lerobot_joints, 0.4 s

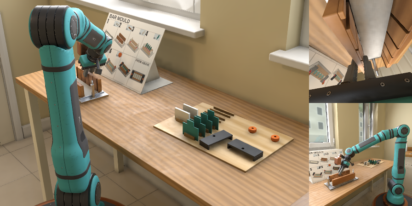R joints -56 -7 124 38 41 -64, 311 535 850, -9 59 -80, -99 -12 3, 16. Camera -245 -1209 1561, 41 80 -43, 88 -47 -3
{"j1.pos": -56.1, "j2.pos": -6.8, "j3.pos": 123.5, "j4.pos": 38.1, "j5.pos": 41.2, "j6.pos": -64.3, "grip.pos": 14}

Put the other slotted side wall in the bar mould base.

{"j1.pos": -56.5, "j2.pos": -7.4, "j3.pos": 124.9, "j4.pos": 39.3, "j5.pos": 38.5, "j6.pos": -66.5, "grip.pos": 0}
